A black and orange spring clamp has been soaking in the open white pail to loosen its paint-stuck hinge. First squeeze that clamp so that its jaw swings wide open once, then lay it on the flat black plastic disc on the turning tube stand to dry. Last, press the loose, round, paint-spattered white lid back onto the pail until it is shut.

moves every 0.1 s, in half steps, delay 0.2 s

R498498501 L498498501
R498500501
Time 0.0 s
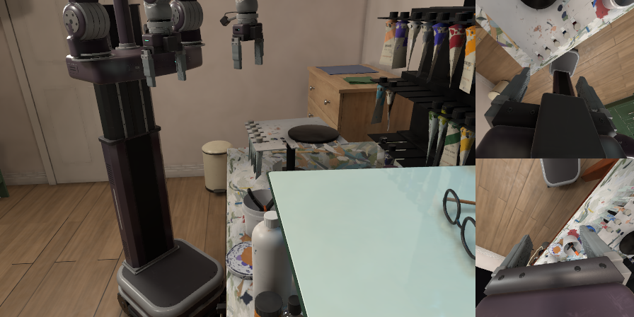C523 R449546491500600500568500573094e413431510 L506545541499600501431500427094e475432570

R497506502e500508500 Le495504504
R497514502e498514501 L497496502e489508509
R498518501e498522501 Le487512513
R498524501e498526501 Le486516514
R497530502e500530500 Le484522515
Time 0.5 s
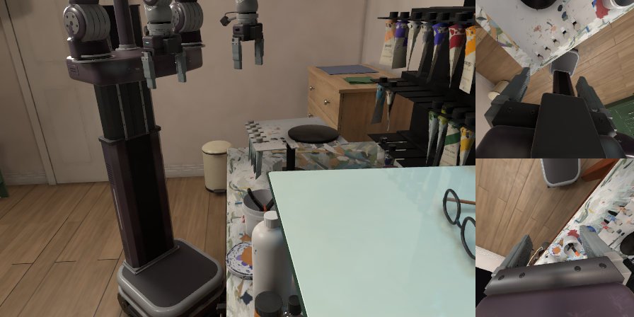C523 R449549491500600500568500573094e413434510 L506544541500600500431500427094e474434572

R498532501e498534501 Le481524518
R498536501e498538501 Le481528518
R497538500e498540501 Le481530518
R497538500e500540500 Le482530516
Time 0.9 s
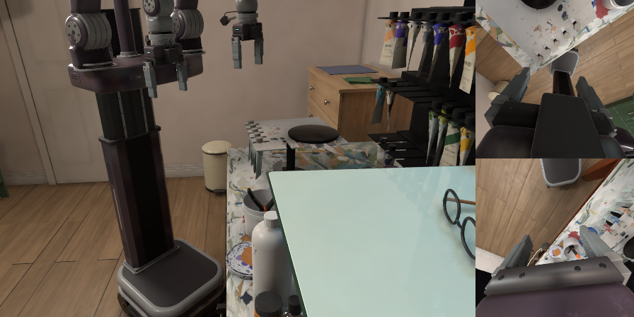C523 R449556491500600500568500573094e413442510 L506544541500600500431500427094e470439576

R498536501e500538500 Le484530515
R498534501e498536501 Le486530514
R498532501e498534501 Le487530513
R498528501e500530500 L498500501e489526511
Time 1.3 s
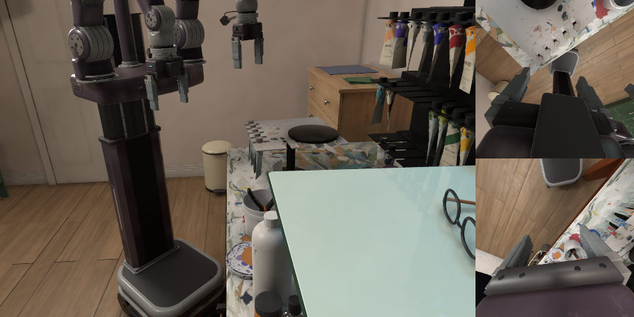C523 R449565491500600500568500573094e413451510 L506544541500600500431500427094e466445579

R497522502e500524500 Le492520506
R497516502e500516500 Le495514504
R498510501e500510500
hold
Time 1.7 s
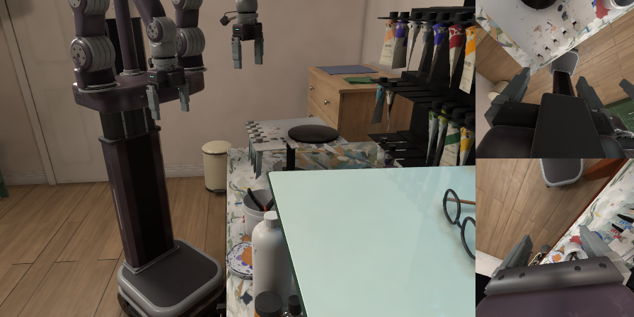C523 R449570491500600500568500573094e413456510 L506544541500600500431500427094e464450581

hold
hold
R500500497
R507502487496494498500
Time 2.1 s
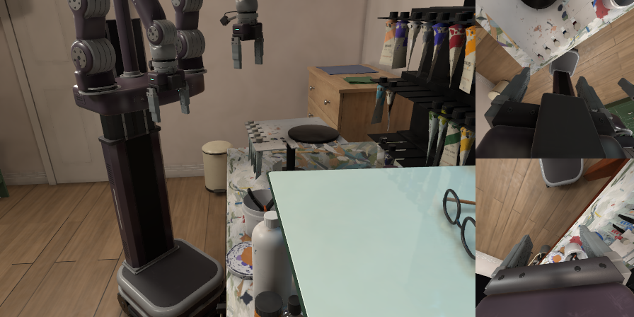C523 R449571491500600500568500573094e413457510 L506544541499600500431500427094e463451581

R521504468488486494500
R538504448483478491500
R554504430476470489500
R570504414470462485500
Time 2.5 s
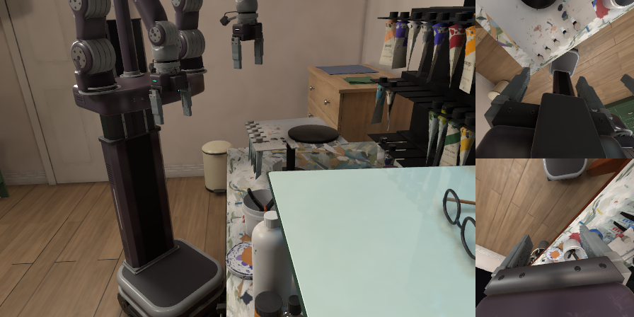C523 R454572484504600493561503579094e415458508 L506544541499600500431500427094e463451581

R585502405466454483500
R601498403464444480500
R614496405463436478500
R619496415463430478500
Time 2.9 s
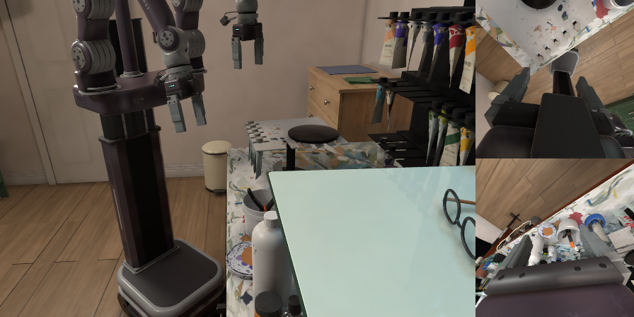C523 R472574464522594475532518593094e423464502 L506544541500600500431500427094e463451581

R619498432464424480500
R613502449467420480500e537550450
R598510466470416485500e530556451
R579522487474414490500e526560452
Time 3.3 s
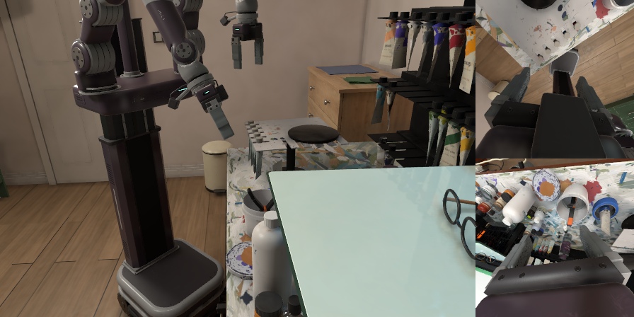C523 R498575449550582472482541589094e432474492 L506545541500600500431500427094e463451582

R555536502479416493500e523564451
R529548511484420500500e518564455
R504556515487424506500e512564457
R482560516489430509500e507562464 Le500502500
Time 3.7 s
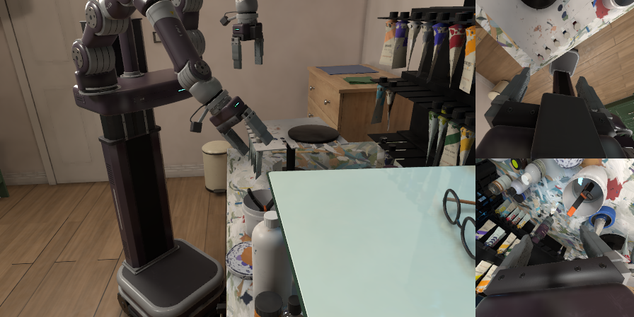C523 R511584448563578496436554555094e437487481 L506544541500600500431500427094e463451582

R468560515491438512500
R459556512496448514500
R457550506496458514500
R458540502497468512500
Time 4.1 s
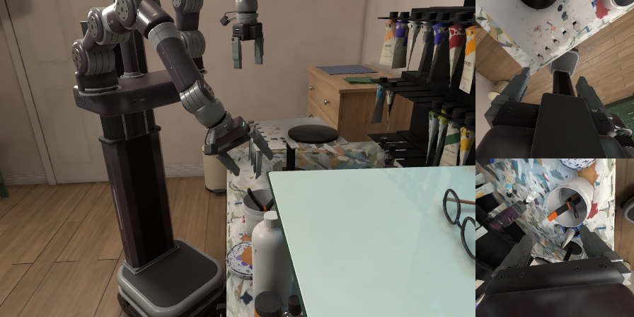C523 R505597451551584519414549514094e439499474 L506544541500600500431500427094e463451582

R468526502497478510500
R480514500499488506500
hold
R498500501
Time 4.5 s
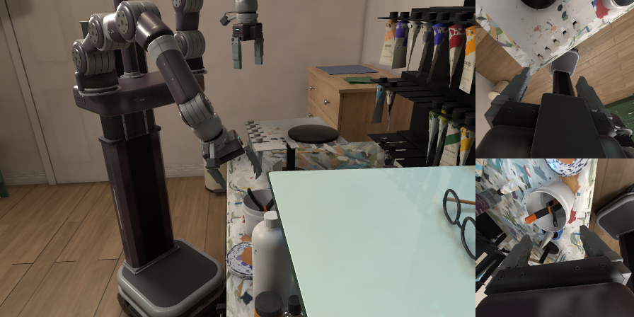C523 R498604451541587526410543497094e439504472 L506544541499600500431500427094e463451582

R500498503500500500500
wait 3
R497498502
R497496502
R497496502
